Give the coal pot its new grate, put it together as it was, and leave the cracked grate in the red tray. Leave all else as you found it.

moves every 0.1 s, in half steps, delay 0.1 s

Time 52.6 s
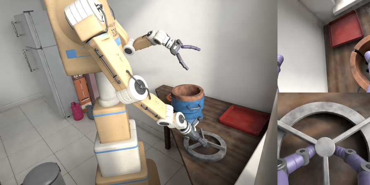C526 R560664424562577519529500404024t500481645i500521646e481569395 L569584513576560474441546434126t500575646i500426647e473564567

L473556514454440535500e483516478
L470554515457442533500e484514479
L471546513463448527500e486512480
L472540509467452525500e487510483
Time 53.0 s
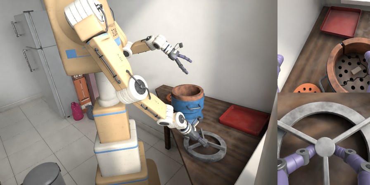C526 R560664424562577519529500404024t500481645i500521646e481569395 L564595516570569482464513407126t500575646i500426647e470567564

L473536507473458521500e490508485
L475532506477462519500e492506486
L478526506482468515500e493506489
L481518505486474512500e494504490
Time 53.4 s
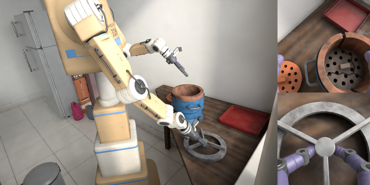C526 R560664424562577519529500404024t500481645i500521646e482569396 L559603517563576488493490401126t500575646i500426647e466569561

L486512504490482508500
L489508503494488506500
L493504500496494502500
hold
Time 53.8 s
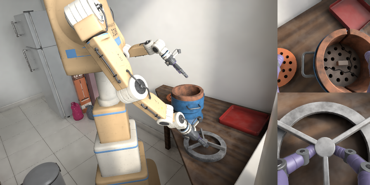C526 R560664424562577519529500404024t500481645i500521646e482568396 L556606518560579491506484402126t500575646i500426647e465570560

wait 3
L497496501
L497494501
hold
hold
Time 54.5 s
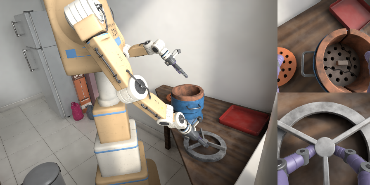C526 R560664424562577519529500404024t500481645i500521646e482568396 L556606518560579490506483402126t500575646i500426647e465570560

hold
L498518499t500489500i500511500
L497538501t500488500i500512500e499500506
L496552502t500489500i500511500e497500505
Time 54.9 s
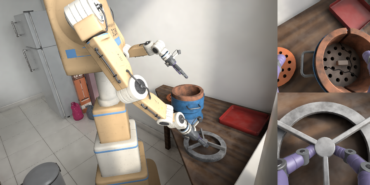C526 R560664424562577519529500404024t500481645i500521646e482568396 L556608518560579491506483402118t500568647i500433647e465570560

L496552500t500493500i500510500e500500504
L497550501t500494500i500511500
L496552502t500495500i500511500
L496548502t500494500i500511500
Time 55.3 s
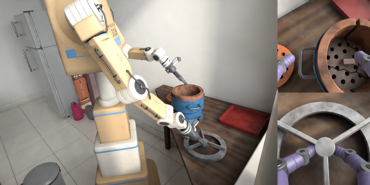C526 R560664424562577519529500404024t500481645i500521646e481569395 L556621518560579490506483402092t500556647i500448647e464570561

L497542501t500493500i500511500
L498524499t500492500i500511500
Lt500492500i500511500
Lt500492500i500512500
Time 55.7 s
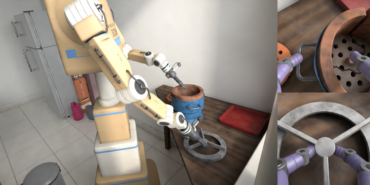C526 R560664424562577519529500404024t500481645i500521646e481569395 L556627518560579490506483402072t500548647i500460647e464570560

Lt500493500i500512500
Lt500493500i500511500
Lt500489500i500506500
Lt500488500i500504500
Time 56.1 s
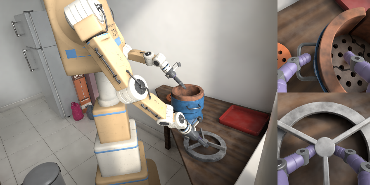C526 R560664424562577519529500404024t500481645i500521646e482569395 L556627518560579490506483402049t500539647i500473647e464570560

hold
R498498499t500521491i500472488 Lt500494498i500514496
Rt500506498i500491498 Lt500494500i500506500
Rt500499500i500501500 Lt500495500i500504500
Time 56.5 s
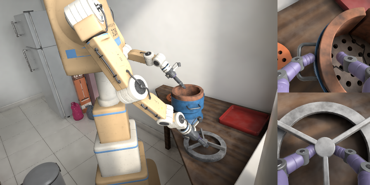C526 R560664424562576519529500404024t500481645i500522646e482569396 L556627518561579490506483402029t500527646i500481645e464570560

Rt500497500i500503500 Lt500496500i500502501
Rt500495500i500505500 Lt500495500i500504500
Rt500492500i500507500 Lt500495500i500504500
Ri500505500 Lt500495500i500499500
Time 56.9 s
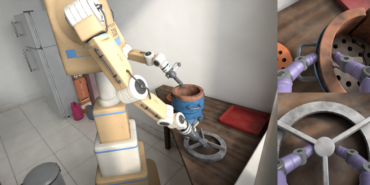C526 R560665424562577519529500404034t500475646i500526647e482569396 L556627518560579490506483402020t500521646i500484647e464570560

Ri500502500 Lt500495500i500499500
Lt500497499i500506498
Lt500486494i500523490
Lt500476487i500537479
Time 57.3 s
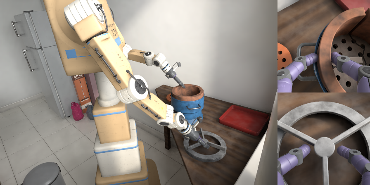C526 R560665424562577519529500404042t500470646i500529647e482568396 L556627518561579490506483402015t500517646i500485646e464570560

Lt500471483i500540473
Li500539474
Lt500471484i500539474
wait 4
R498496503
R498498503
hold
